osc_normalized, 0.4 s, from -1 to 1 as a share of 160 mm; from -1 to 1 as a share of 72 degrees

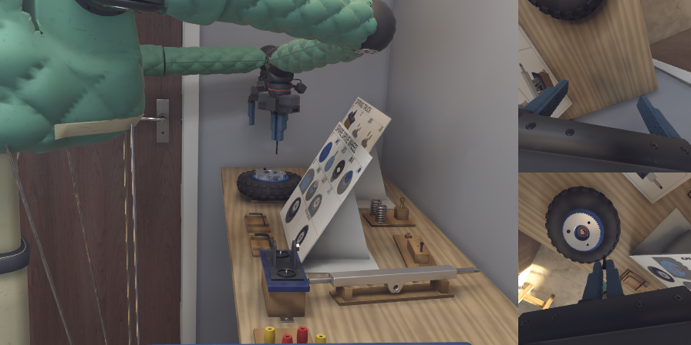R 742 233 200, -1 0 -100, 35 -94 0, 7. L 886 488 181, 0 0 -100, -41 91 0, 110. Base. Camera -413 -1347 591, 55 80 -25, 83 -56 3

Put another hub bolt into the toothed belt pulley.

[-0.017, 0.247, -0.336, -0.003, 0.003, 0.197, 1.00, -0.001, 0.004, -0.001, 0.000, 0.000, 0.000, -1.00, 0.000, 0.000, 0.000]
